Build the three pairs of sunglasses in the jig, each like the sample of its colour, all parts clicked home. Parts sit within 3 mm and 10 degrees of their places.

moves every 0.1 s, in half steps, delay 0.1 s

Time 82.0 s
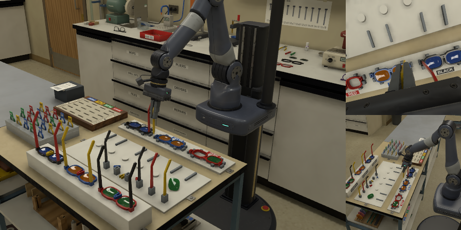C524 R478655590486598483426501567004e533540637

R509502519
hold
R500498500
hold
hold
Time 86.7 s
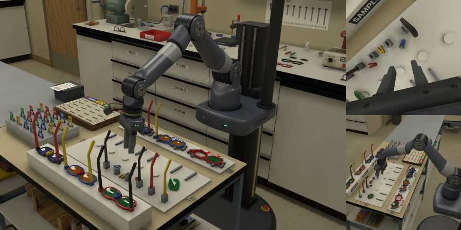C524 R456666538489599489457505590035e512567603

R467522410499542493500
R478518432498554491500
R491514463499566490500
R502508487499576490500
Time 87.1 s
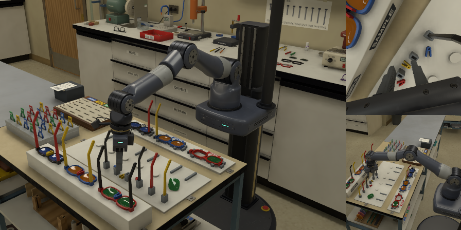C524 R450671520492599492492507599035e506590590

R510508505502578490500
R510504512503576492500
R512504514503572492500
R510506512505560493500
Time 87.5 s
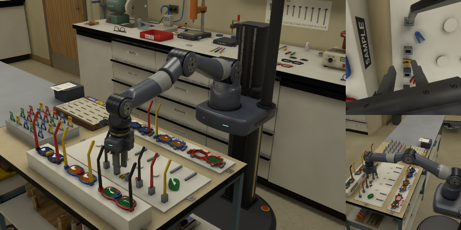C524 R452673521497600497548504588035e505597588

R508504509502540496500
R505500506502522499500
hold
hold
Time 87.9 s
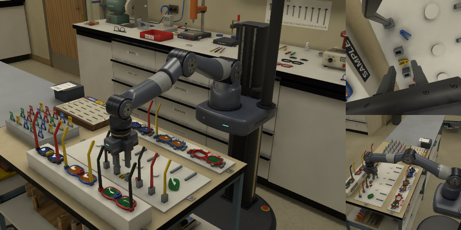C524 R453674522499600500569501572035e505598588

hold
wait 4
R503512503499500498500
R503526503
R500532503
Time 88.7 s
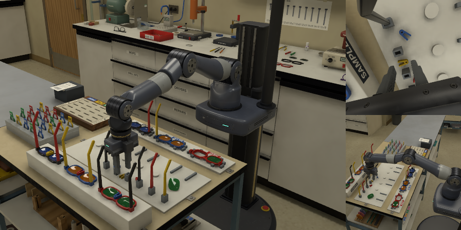C524 R454676522500600500569501572035e505598588

R500524500
R501516502
R501506502
R500500503
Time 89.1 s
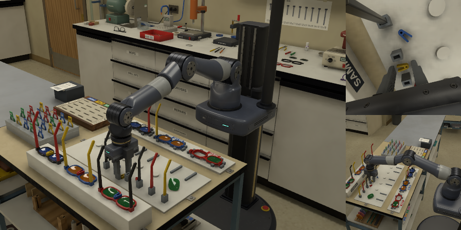C524 R454681522500600500569500572035e504601587

hold
hold
R501498502498500501484
hold
hold
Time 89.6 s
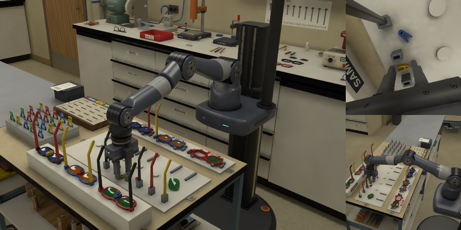C524 R453681522499600499569501572031e504600587

hold
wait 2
R500484503500498500493
R499464508500492500500
R495440528500470500500
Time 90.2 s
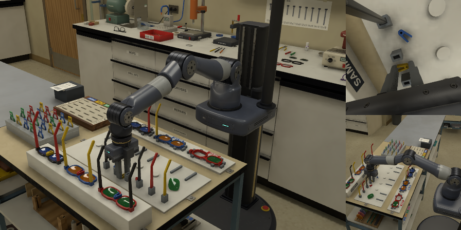C524 R453680522499600499569501573024e504599587

R491424545500446500504
R490416556500432500500
R490420562502424499500
R493432565502424499500
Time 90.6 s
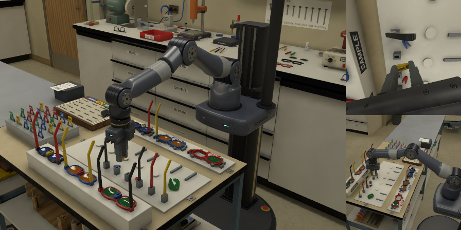C524 R452665530499600499539502592024e505585594

R495444568502422499500
R499460569500422500500
R499474572500424500500
R502486575500426500500
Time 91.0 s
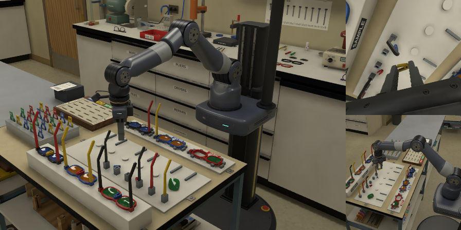C524 R451653545500600499482501598024e507571604

R506494577500424500500
R507498578501422502500
R506498580501422502500
R506498580500424500500
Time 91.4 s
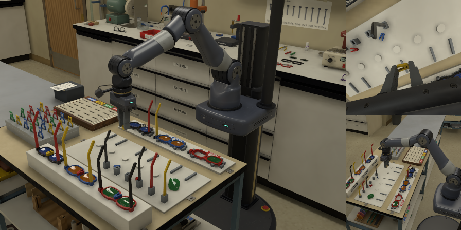C524 R452651561500600499432501573024e510561614

R507498578502424499500
R507500578503422500500
R506504580500422500500
R508514583500424500500
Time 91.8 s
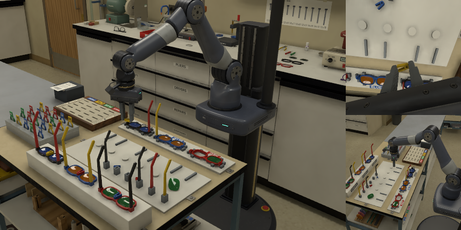C524 R453652578500600500403500524024e513554623

R511526586500422500500
R518542588500424500500
R520558591500426500500
R522568589501430502500
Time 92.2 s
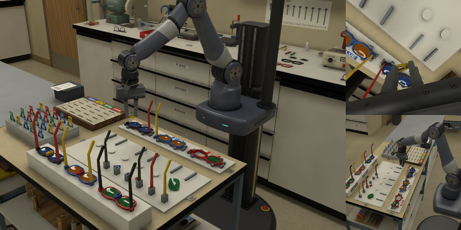C524 R455658596500600500405500468024e514550631

R520566581501436502500
R517550559500454500500
R510530536500472500500
R504514517
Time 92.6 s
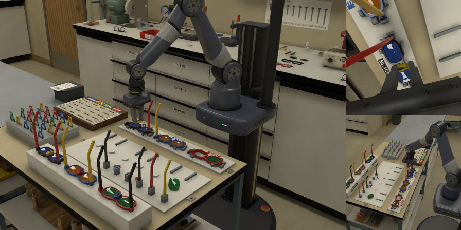C524 R459671613500600500429500429024e511550636

R501502504500496500500
hold
hold
hold
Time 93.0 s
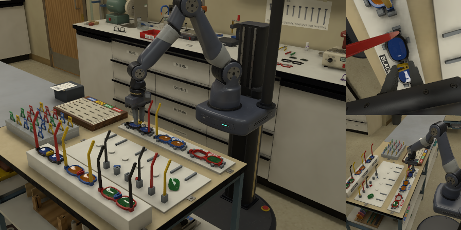C524 R459673615500600500434500425024e510550636

hold
R502500499
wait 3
R501508502500502500500
R501516502500504500500
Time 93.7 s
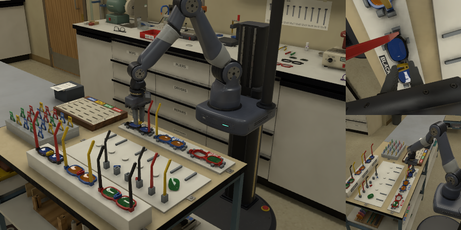C524 R460673614500600500434500425024e510551636

R501518502
R503514503
R501510502
R501506502500500500510
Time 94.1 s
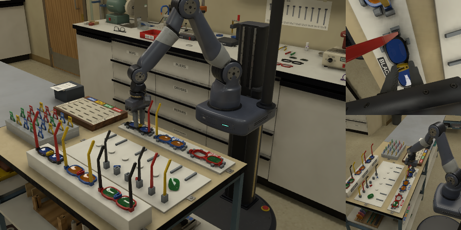C524 R460677615500600500432500426024e508552635

R500502500500500500507
hold
hold
R501496502
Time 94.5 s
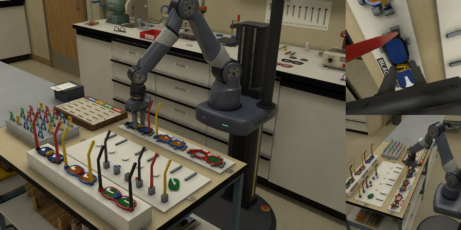C524 R460678615500600500432500426031e508553635

R501490502
R501482502
R499484498
R496490495500500500475
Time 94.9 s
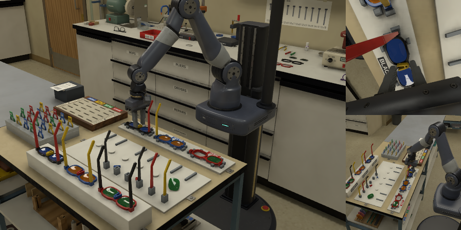C524 R460676615500600500432500426031e509552636

R495496494
R495500494
R497504497
R500506500
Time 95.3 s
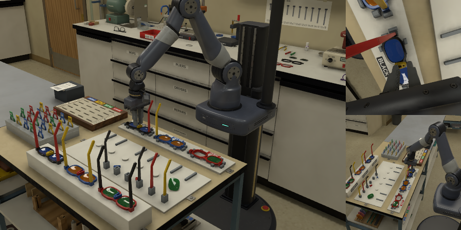C524 R458674613500600500432500426014e509552635

R500508500
R500508500
hold
hold
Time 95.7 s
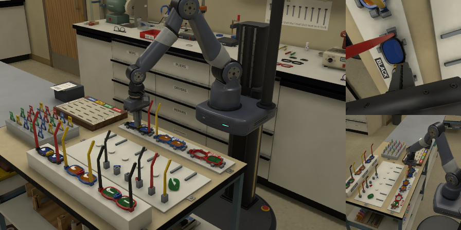C524 R458676613500600500432500426003e508553635

R501514502
R501526502
R501530502
R501532502
R501522502
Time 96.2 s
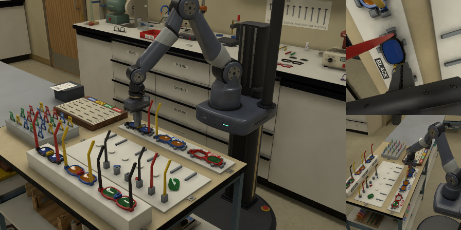C524 R458676613500600500432500426003e507553635

R501514502
R501512502500500500500
hold
hold
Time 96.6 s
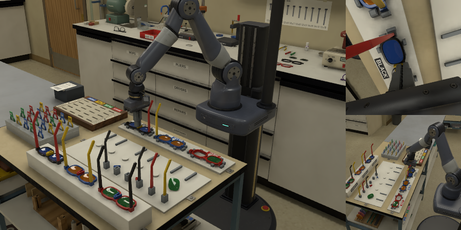C524 R458676613500600500432500426003e508553635

R501490502
R503466500500502500540
R502430499501508502540
R502406496501514504540
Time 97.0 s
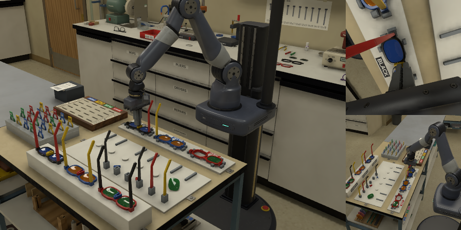C524 R458673613500600500432500427007e510551636

R503388492502520506500
R507388486502522506500
R514396464502524506500
R524416439502524506500
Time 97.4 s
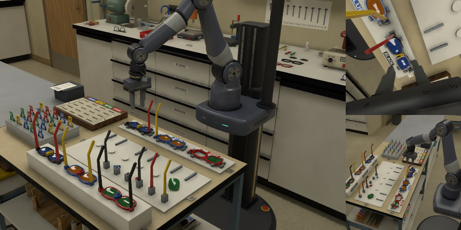C524 R459651611496600502423498437043e523543640

R533444416502522506500
R540472399501518504500
R540492394501516504500
R542500392501516504500
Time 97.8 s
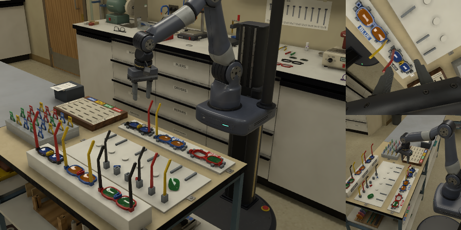C524 R466637594492600504413495450047e531541636

R543500391500514503500
R543500391500514503500
R543500394498516504500
R543500394498516504500
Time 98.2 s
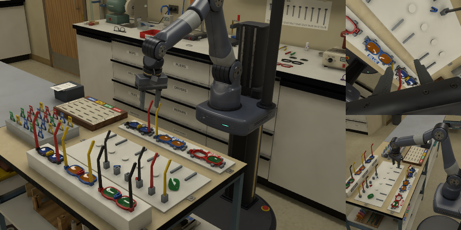C524 R475637570489599506409493460047e531544625

R543500394498514504500
R541500395498514504500
R541500395500514506500
R541500395500514506500
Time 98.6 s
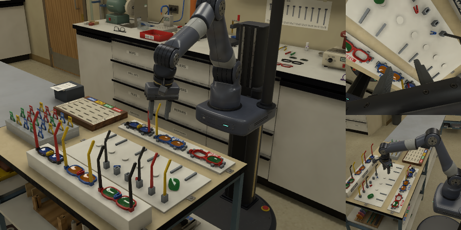C524 R485637546487599507405489471047e532551611

R543502394498514504500
R541508395498516504500
R538528403500518506500
R533554416498518507500
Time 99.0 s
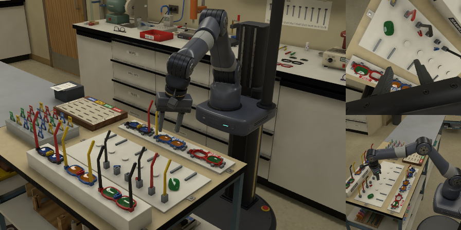C524 R494638522484598509403486482047e533564594

R523582441498518507500
R512600468498518507500
R504604486497516505500
R500596494497514505500
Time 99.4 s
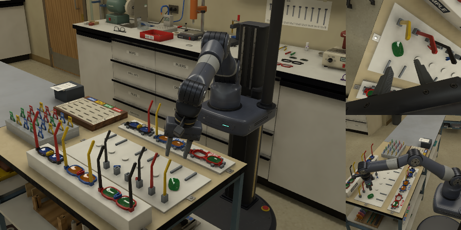C524 R499655508480597512402481496047e535580581

R502574499498510504500
R501546502498506501500
R501518502
hold
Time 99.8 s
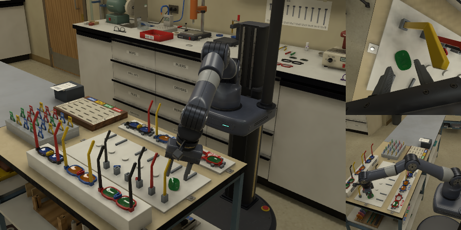C524 R499672507479597512403478504047e535588577

R500496503498500501500
hold
hold
hold
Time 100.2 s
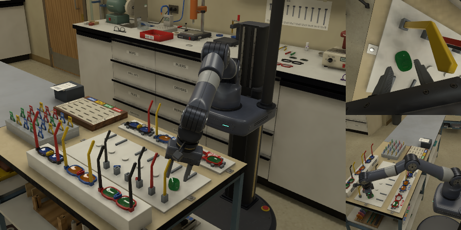C524 R499672507478597512403478505047e535588577

hold
hold
R498498504
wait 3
R498512504502498499500
R494526505500496497500
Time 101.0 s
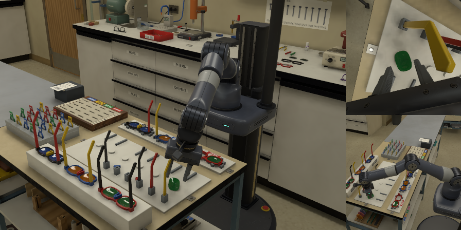C524 R499672507478597512403478505047e535587577

R492530507
R494524508
R495516507
R497506503500500500485
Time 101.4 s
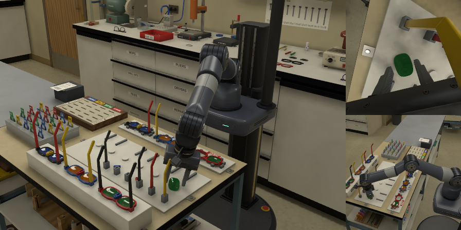C524 R498678508479597512402479503047e533590576

hold
R500498503
hold
R500496503
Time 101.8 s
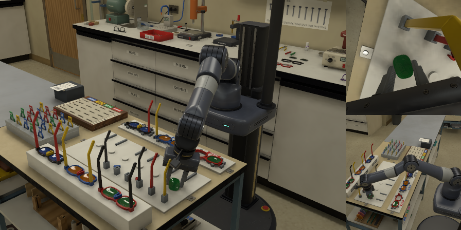C524 R498679508479597512402479503037e533590576

R503486503498502501494
R508474506498510501500
R518474524494530502500
R524484543488552505500
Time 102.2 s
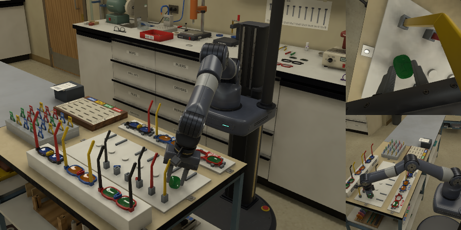C524 R499677508479597512403478506036e534588577

R526490554487564506500
R526496560487570506500
R527498561485572507500
R528498560487572509500
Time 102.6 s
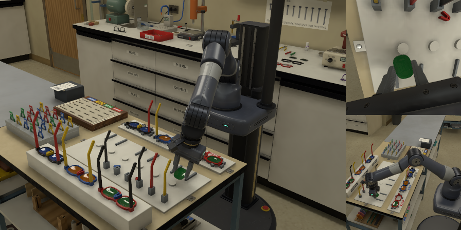C524 R504675519480597512416477550036e536576583

R528496560488572508500
R527496561487572506500
R526496560487570506500
R526498560488572508500
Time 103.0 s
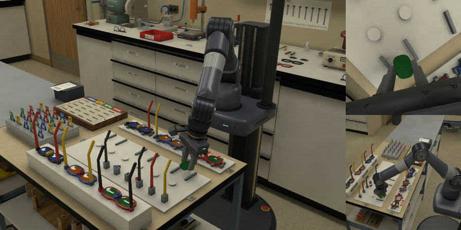C524 R510675531481597512456480587036e539567590

R527498559488572508500
R527498561488574508500
R526496560488572508500
R526498560488572508500
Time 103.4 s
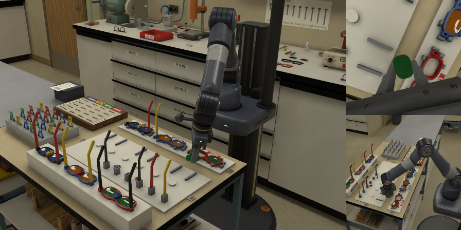C524 R516674544482598513508488599036e542559596

R526498557488570508500
R525498553491564508500
R517498538494546505500
R510498523495530504500
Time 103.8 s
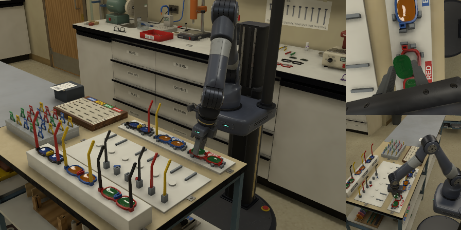C524 R521674556484598513556498583036e544554602

R503498513498514501500
hold
hold
hold
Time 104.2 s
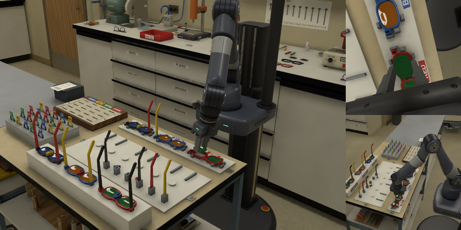C524 R523674559484598514567501574036e545552604

hold
R500506500
R500512500499498498500
R500514500
R500512503
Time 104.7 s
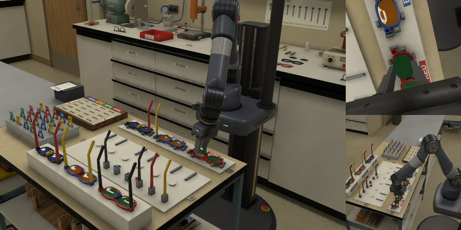C524 R523676559484598513566500575036e545553603

R500508503
R500504503500500500510
R498500501500500500508
hold
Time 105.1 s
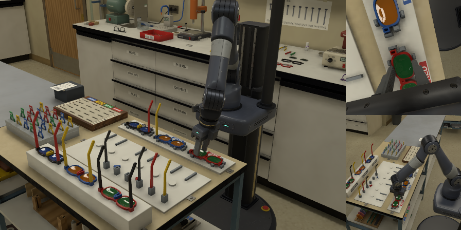C524 R523678559484598513566500575043e544554602

hold
hold
R501494502
R501490502499500498469
R500490503492500491500
